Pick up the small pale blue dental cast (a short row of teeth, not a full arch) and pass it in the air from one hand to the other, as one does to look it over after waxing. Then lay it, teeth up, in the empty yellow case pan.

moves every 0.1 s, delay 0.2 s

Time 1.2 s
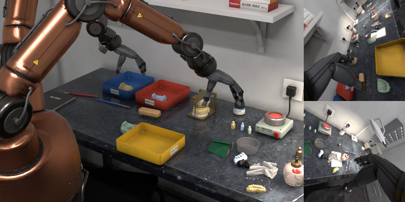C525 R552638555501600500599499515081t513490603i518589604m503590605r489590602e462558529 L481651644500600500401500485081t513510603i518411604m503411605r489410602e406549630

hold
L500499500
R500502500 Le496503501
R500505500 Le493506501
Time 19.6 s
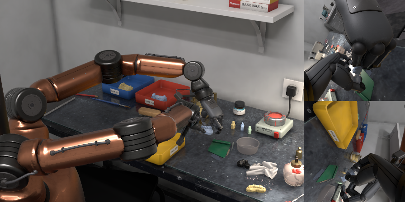C525 R542685599564569534454499589009t514523605i513551606m506538553r492536547e491635496 L551689603497600508436492576026t513487591i513434591m506463561r491466555e463639632

R479500509499500500500 L511467516
R470499514 L509473515
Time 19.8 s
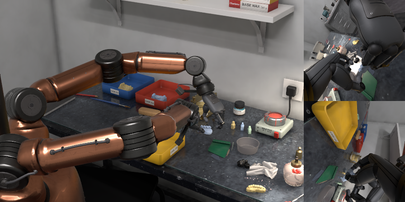C525 R541685600564569534454499589009t514523605i513551606m506538553r492536547e491634497 L552684605497600508436492576025t513487591i513434591m506463562r491466555e464638630

R462500518499501500500 L505481511
R457502520499501501500 L502490507
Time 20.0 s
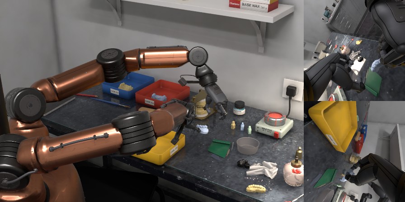C525 R537685602564569534454499589009t514523605i513551606m506538553r492536547e490630498 L555677608497600508436492576025t513487591i513434591m506463562r491466555e467636625

R455501520t500515496i502485495 L500496503
R456503520499501501500t500518494i503483493
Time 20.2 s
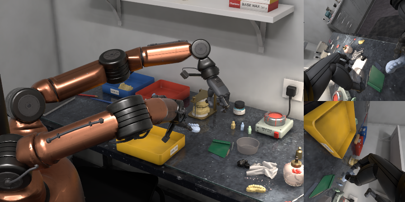C525 R531685605564569534454499589009t514523605i513551606m506538553r492536547e486621505 L556673610497600508436492576025t513487591i513434591m506463562r491466555e469635621

R457505520t501520493i504481492
R459513519499501500500t501523492i504478491
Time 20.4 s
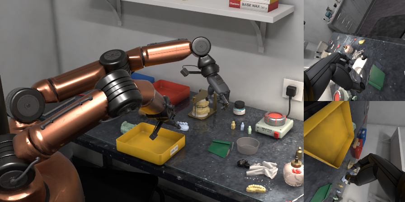C525 R519685611563570533454499589009t514523605i513551606m506538553r492536547e479610515 L556672611497600508436492576025t513487591i513434591m506463562r491466555e470635619

R462522516t502520493i502481492
R471529513t503512496i496488495m500500499r500501499
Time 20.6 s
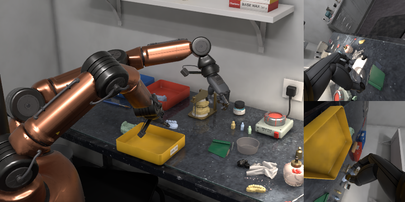C525 R510686616563571532455499589009t513523604i515551606m506538553r492536547e470603526 L556672611497600508436492576025t513487591i513434591m506463562r491466555e470635619

R483533508t506512497
R491531503i500488496
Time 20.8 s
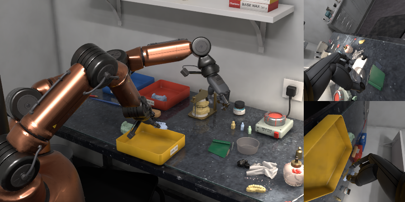C525 R503689619563571532455499589008t510524604i518550606m506538553r492536547e463601535 L556672611497600508436492576025t513487591i513434591m506463562r491466555e470635619

R496521501
R499511500
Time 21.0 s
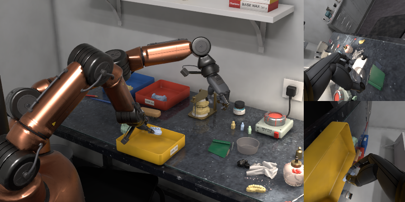C525 R497698621563571532455500589009t512523604i514551606m506538552r492537547e461604542 L556672611497600508436492576025t513487591i513434591m506463562r491466555e470635619

hold
Rt500512497m500500501r500499500
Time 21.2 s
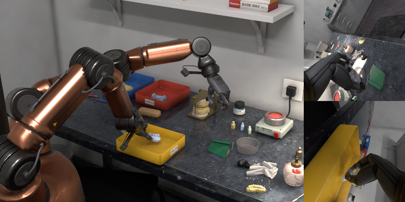C525 R496703622563571532455500589009t515523604i513551606m506538552r492537546e461607544 L557672611497600508436492576025t513487591i513434591m506463562r491466555e470635619

hold
hold
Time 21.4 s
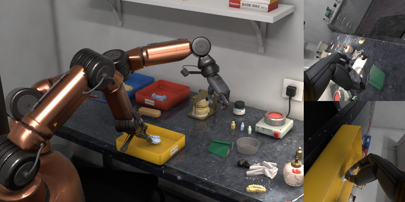C525 R496704622563571532455500589009t515523604i513551606m506538552r492537546e461608545 L556672611497600508436492576025t513487591i513434591m506463562r491466555e470635619

R499501500
R499503500t499513496
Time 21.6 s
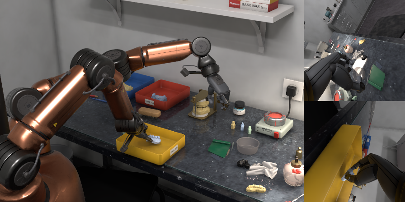C525 R496704622563571532455500589009t515523605i513551606m506538552r492536546e462608545 L556672611497600508436492576025t513487591i513434591m506463562r491466555e470635619

R500505500
R500505500
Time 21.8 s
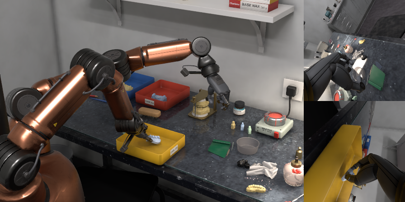C525 R496705622563571532455500589009t515523605i513551606m506538553r492536546e461608545 L556672611497600508436492576025t513487591i513434591m506463562r491466555e470635619

R500505500
R500505500
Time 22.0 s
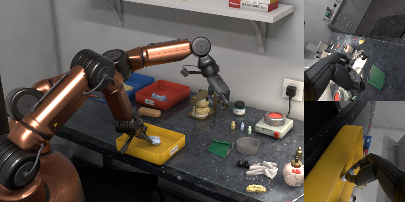C525 R496706622563571532455500589009t514523604i513551606m506538553r492536546e462609546 L556672611497600508436492576025t513487591i513434591m506463562r491466555e470635619

R500505500
R500506500
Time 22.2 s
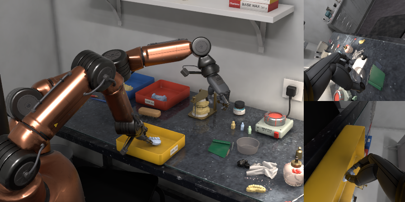C525 R496707622563571532455500589009t514523604i513551606m506538553r492536546e462610546 L557672611497600508436492576025t513487591i513434591m506463562r491466555e470635619

R499506500
R499505500
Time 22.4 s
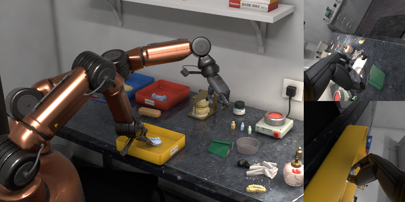C525 R496708622563571532455500589009t513523604i513551606m506538553r492536546e462611547 L556672611497600508436492576025t513487591i513434591m506463562r491466555e470635619

R500505500
R500506500
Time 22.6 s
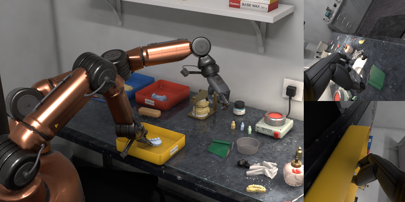C525 R496709622563571532455500589009t513523604i513551606m506538553r492536546e462612547 L556672611497600508436492576025t513487591i513434591m506463562r491466555e470635619

R500506499
R500500500t502514496i502485494
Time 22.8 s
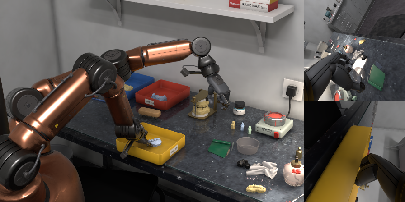C525 R496710622563571532455500589009t513524604i513552606m506538553r492536546e462612548 L556672611497600508436492576025t513487591i513434591m506463562r491466555e470635619

Rt503515496i503483494
R500500500
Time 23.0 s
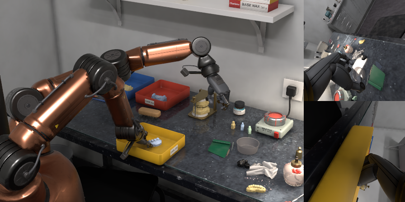C525 R496711622563570532455500589008t512524604i513552606m506538553r492536546e463613548 L556672611497600508436492576025t513487591i513434591m506463562r491466555e470635619

hold
Rt503516495
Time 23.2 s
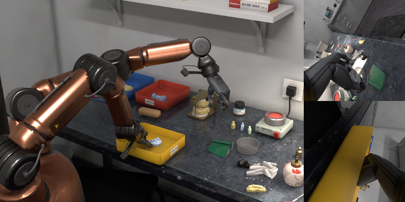C525 R496711622563571532455500589008t512524604i513551606m506538553r492536546e462613548 L557672611497600508436492576025t513487591i513434591m506463562r491466555e470635619

hold
Rt503514496i502486495
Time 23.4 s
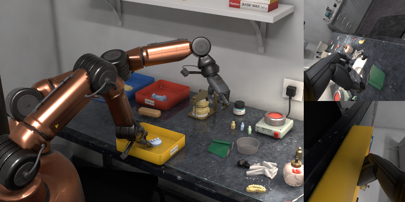C525 R496711622563571532455500589008t512524604i513551606m506538553r492536546e462613548 L556672611497600508436492576025t513487591i513434591m506463562r491466555e470635619

R499500499t501506499i501494498
Rt500499500i500501500
Rt500497500i500503500
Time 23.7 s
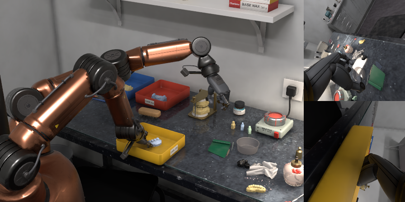C525 R496711622563571532455500589008t511524604i513551606m506538553r492536546e463613548 L556672611497600508436492576025t513487591i513434591m506463562r491466555e470635619

Rt501495500i500504500
Rt501491500i500511499m500499503r500499503
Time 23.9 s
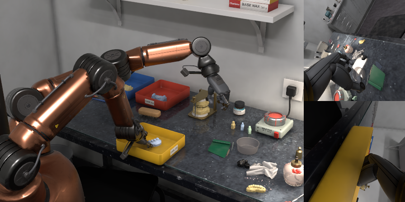C525 R496711622563571532455500589010t511522604i513553606m506538553r492536546e462613548 L556672611497600508436492576025t513487591i513434591m506463562r491466555e470635619

Rt501493500i500511499m500498504r500499504
Rt501498500i500511499m500499507r500500506
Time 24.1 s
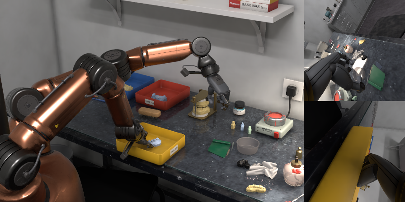C525 R496711622563571532455500589013t511521604i513554606m506538553r492536546e462613548 L556672611497600508436492576025t513487591i513434591m506463562r491466555e470635619

Ri500505499r500499505
R500496500i500499500m499501505r500499504
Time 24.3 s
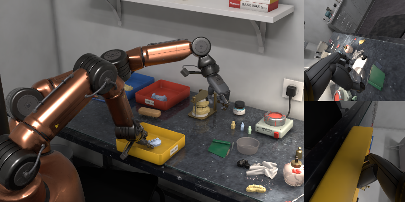C525 R496711622563571532455500589021t512516604i513561605m506537555r492535549e462613548 L556672611497600508436492576025t513487591i513434591m506463562r491466555e470635619

R500491500i500496500r500499503
R499482500t500501500i500496501
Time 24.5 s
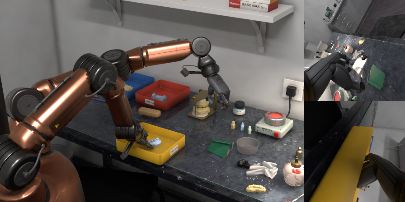C525 R496711622563571532455500589023t512516604i513566605m506536559r492535552e463613548 L556672611497600508436492576025t513487591i513434591m506463562r491466555e470635619

R498473499m500500501
R497466497r500500501
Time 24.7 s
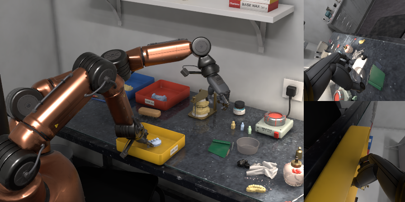C525 R496709622563571532455500589021t513516604i513563605m505537561r492534554e462612547 L557672611497600508436492576025t513487591i513434591m506463562r491466555e470635619

R495461496
R494460495
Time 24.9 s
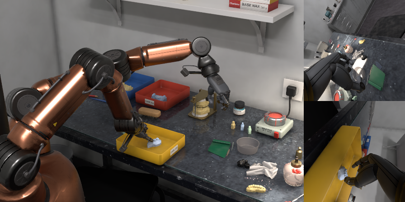C525 R496702621563571532455500589020t513517604i513562605m505537562r492534555e461608545 L557672611497600508436492576025t513487591i513434591m506463562r491466555e470635619

R493462495
R494471496
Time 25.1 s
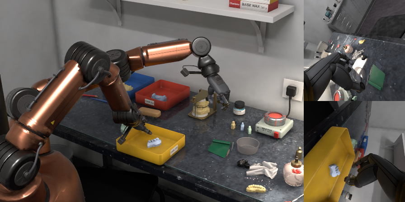C525 R495696621563571532455500589020t513517604i513562605m505537562r492534555e459602541 L557672611497600508436492576025t513487591i513434591m506463562r491466555e470635619

R496481497
R498490498
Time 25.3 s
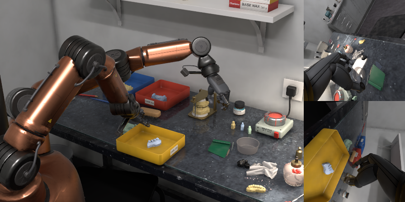C525 R493686619563571532455500589020t513517604i513562605m505537562r492534555e457596536 L556672611497600508436492576025t513487591i513434591m506463562r491466555e470635619

hold
hold
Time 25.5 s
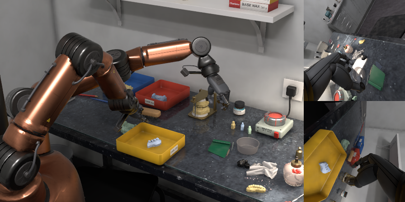C525 R492683619563571532455500589020t513517604i513562605m505537562r492534555e455594534 L556672611497600508436492576025t513487591i513434591m506463562r491466555e470635619

hold
hold
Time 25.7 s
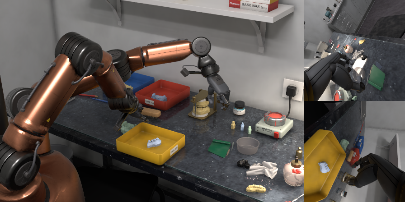C525 R492682619563571532455500589020t513517604i513562605m505537562r492534555e455593533 L556672611497600508436492576025t513487591i513434591m506463562r491466555e470635619

hold
hold
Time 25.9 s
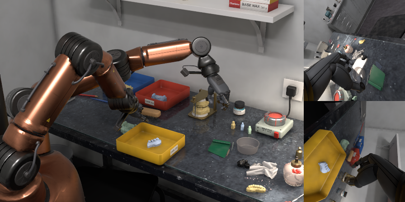C525 R492682619563571532455500589020t513517604i513562605m505537562r492534555e455593533 L557672611497600508436492576025t513487591i513434591m506463562r491466555e470635619

hold
hold
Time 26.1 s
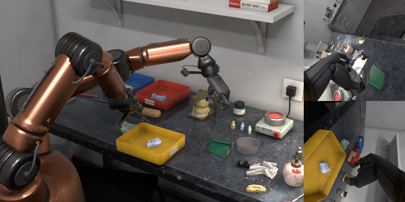C525 R492682619563571532455500589020t513517604i513562605m505537562r492534555e455593533 L556672611497600508436492576025t513487591i513434591m506463562r491466555e470635619

hold
hold
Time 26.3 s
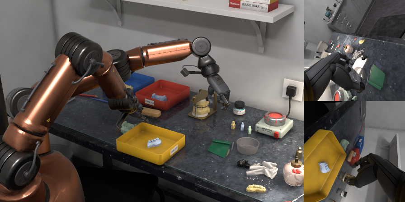C525 R492682619563571532455500589020t513517604i513562605m505537562r492534555e455593533 L556672611497600508436492576025t513487591i513434591m506463562r491466555e470635619

done
